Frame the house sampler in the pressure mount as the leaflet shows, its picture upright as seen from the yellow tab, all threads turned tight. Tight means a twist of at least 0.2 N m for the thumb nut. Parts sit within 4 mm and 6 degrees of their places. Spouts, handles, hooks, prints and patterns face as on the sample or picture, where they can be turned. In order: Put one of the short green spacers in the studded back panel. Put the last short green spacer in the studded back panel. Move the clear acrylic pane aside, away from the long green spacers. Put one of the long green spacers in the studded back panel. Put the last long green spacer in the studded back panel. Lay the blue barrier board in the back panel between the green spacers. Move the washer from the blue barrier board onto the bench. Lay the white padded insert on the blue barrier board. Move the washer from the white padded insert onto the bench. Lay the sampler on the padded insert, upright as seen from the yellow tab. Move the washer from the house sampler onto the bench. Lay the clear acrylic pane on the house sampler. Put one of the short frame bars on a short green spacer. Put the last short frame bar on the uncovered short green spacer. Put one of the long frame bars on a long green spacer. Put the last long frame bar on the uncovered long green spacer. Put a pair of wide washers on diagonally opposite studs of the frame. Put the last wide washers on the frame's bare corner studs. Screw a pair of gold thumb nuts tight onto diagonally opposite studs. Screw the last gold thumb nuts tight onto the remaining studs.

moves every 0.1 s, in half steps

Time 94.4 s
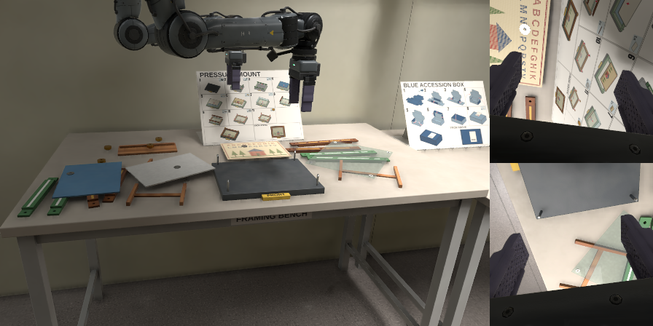C522 R540562520500600500479500598094e465512470 L489566610500600500479500598094e408518570

L500500500500500500460
L494504489500506500460
L483512475500512500460
L469522453500522500500
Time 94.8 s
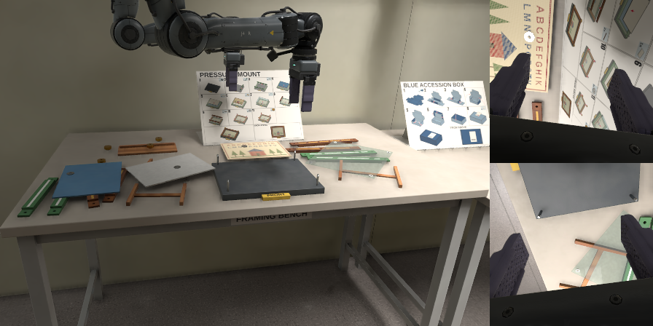C522 R540562520500600500479500598094e465512470 L487568606500600500485500599072e406518569

L457528435500532500469
L451532422500538500500
L451534420500540500500
L449534420500540500500
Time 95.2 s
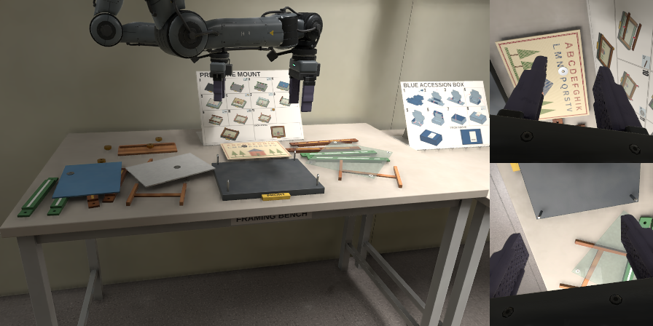C522 R540562520500600500479500598094e465512470 L476575589500600501515499599048e391515566

L449534420498540500500
L449534420498540500500
L451534420500540500500
L451534420500540500500
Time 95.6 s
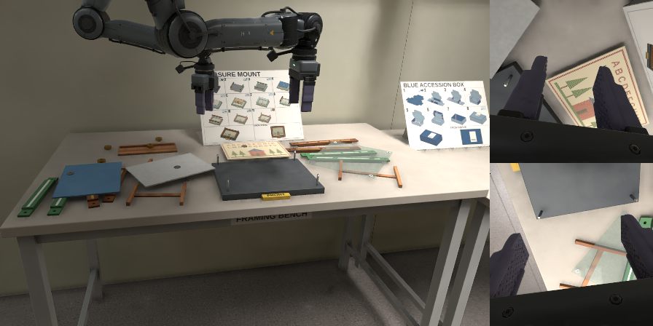C522 R540562520500600500479500598094e465512470 L465582571500600501545499589048e377511573

L451536420498540500500
L451536420498540500500
L451534420500540500500
L451534420500538500500
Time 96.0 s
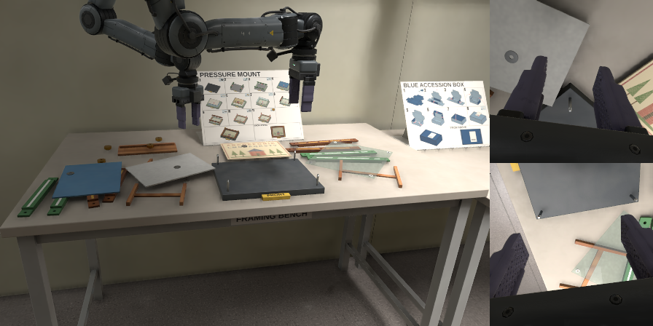C522 R540562520500600500479500598094e465512470 L453590553500600501570500571048e376508590

L451534420498538500500
L453534419498540500500
L453534423498538500500
L460528436500532500500
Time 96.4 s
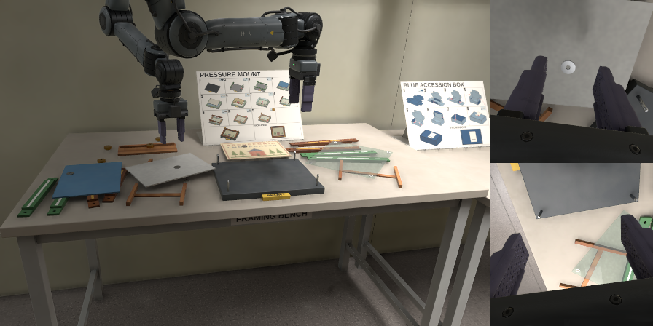C522 R540562520500600500479500598094e465512470 L443598535500600500588500548048e388510600

L469520455500524500500
L485512474498514500500
hold
L500500498500500500500
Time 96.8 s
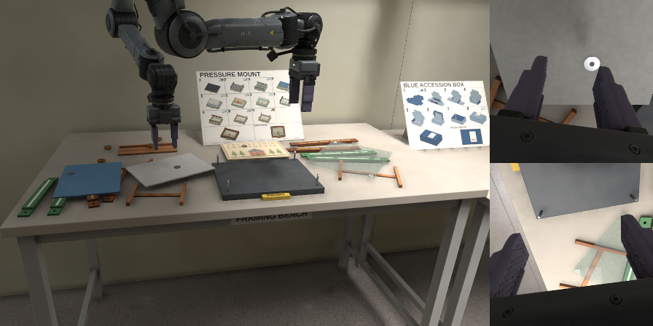C522 R540562520500600500479500598094e465512470 L439600530500600500592500540048e393511600

hold
hold
hold
B497499499
B490496496
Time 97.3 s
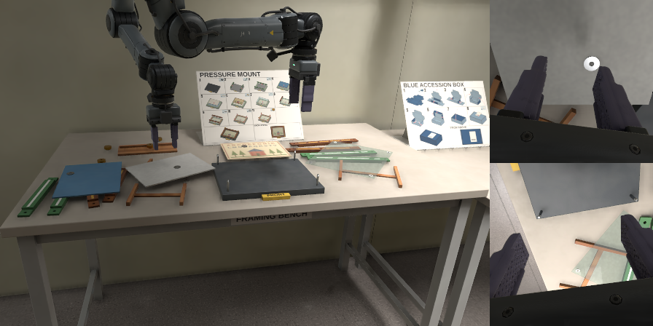C522 R540562520500600500479500598094e464512470 L440600530500600500592500540048e393511600

B481492492
B472488488
B463485484
B455482480
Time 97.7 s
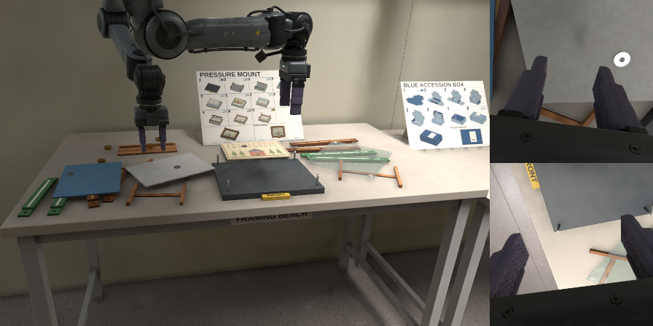C522 R530562508500600500482500598094e453512461 L430600522500600500593500537048e385511593

B449480478
B445478476
B442477475
B439476474
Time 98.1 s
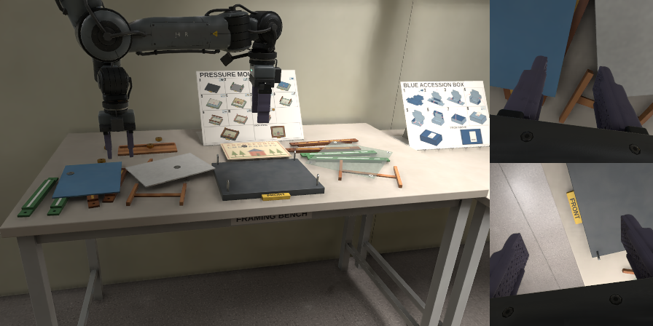C522 R511562488500600500489500599094e427512444 L411600509500600500595500531048e370511581

B439476474
B440476474
B443477475
B447479477
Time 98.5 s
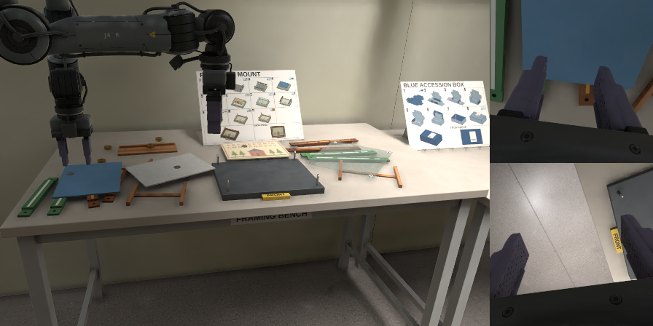C522 R480563462500600500498500600094e397512427 L384600491500600500598500522048e351511569

B452481479
B459484482
B467487486
B476490489
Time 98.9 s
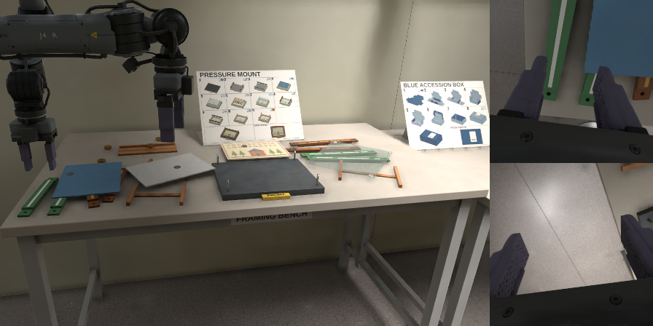C522 R460563447500600500503500600094e375512417 L365600482500600500599500516048e338511561

B485493493
B493497497
hold
hold
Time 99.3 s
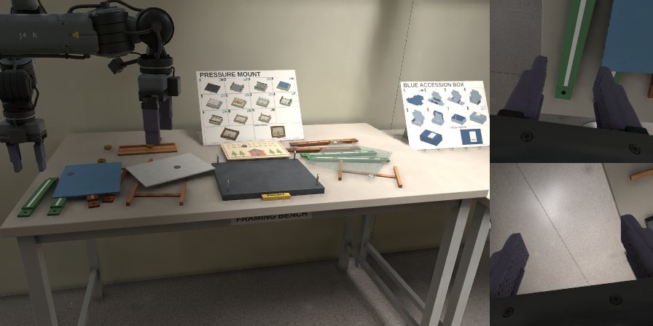C522 R456562444500600500505500600094e370512415 L361600480500600500599500515048e335511559

hold
hold
hold
hold
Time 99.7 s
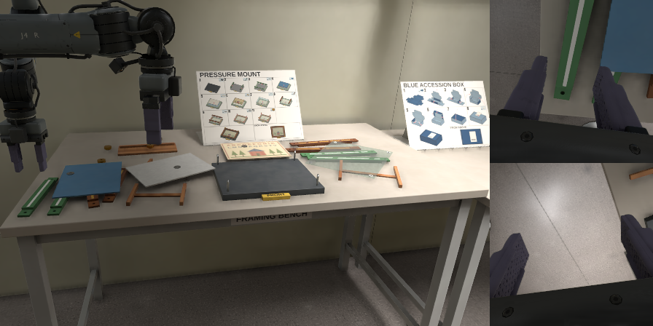C522 R456562444500600500505500600094e371512415 L362600480500600500599500515048e335511560

L500518500
L500540498
L501560496
L501572496500502500500
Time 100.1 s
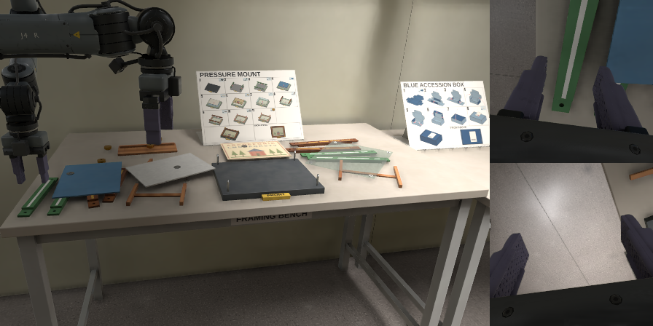C522 R456562444500600500505500600094e370512415 L362610479500600500599500515048e336513556

L500568498
L500554500
L502536500
L500522500
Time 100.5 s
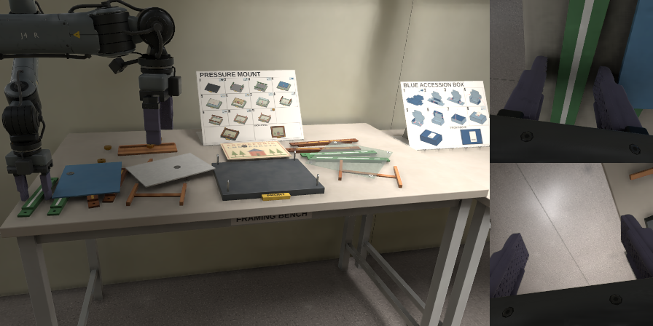C522 R456562444500600500505500600094e370512415 L362621479500600500599500514048e338515550

L500510500
hold
L498504500500500500460
L498504500500500500460
L498504500500500500460
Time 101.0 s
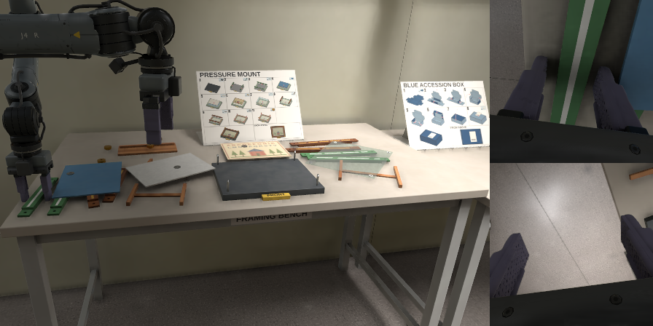C522 R456563444500600500505500600094e370512415 L362621479500600500599500514048e338515550

hold
L500504500500500500460
hold
hold
hold
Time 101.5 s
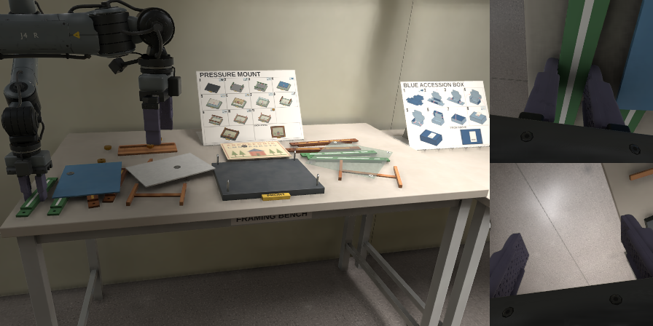C522 R456563444500600500505500600094e370512415 L361621479500600500599500514027e338515550

L502486502
R502498500 L504462501
R500496500 L502430502
L511410504
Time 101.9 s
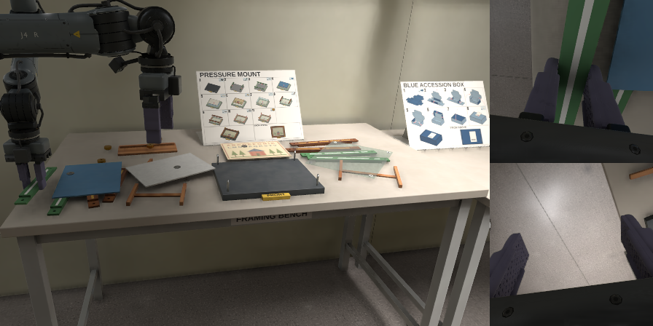C522 R456562444500600500505500600094e371512415 L362610479500600500599500514027e336513554

R500498500 L536412508
L563424513500498500500
R500496500 L584440517
R500496500 L595456521
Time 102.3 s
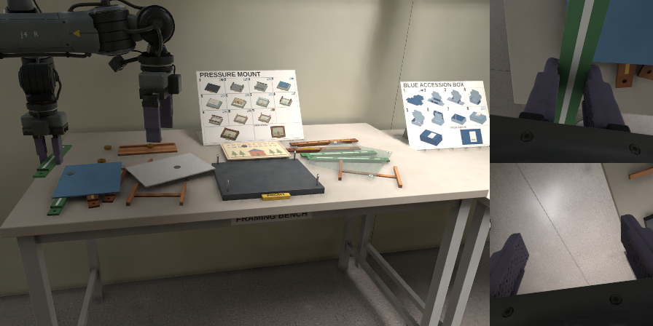C522 R456561444500600500505500600094e370512415 L377595483500600499599500515027e332512556

R500496500 L600464522502498500500
R500494500 L600466522
R500494500 L600466522500498500500
R500496500 L600466522
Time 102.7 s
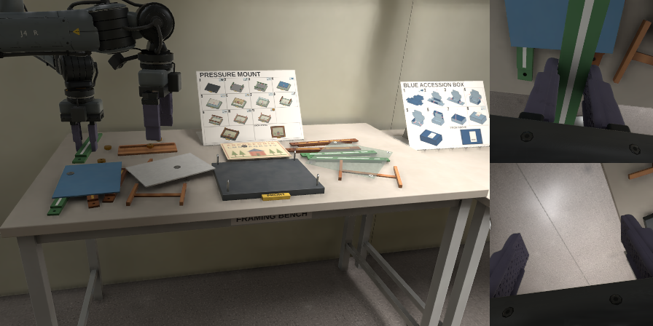C522 R456560444500600500505500600094e370512415 L399587488499600500599501516027e329515543

R500496500 L600466522
R500494500 L600464524502498498500
R500494500 L600464522
R500494500 L600466522500498500500
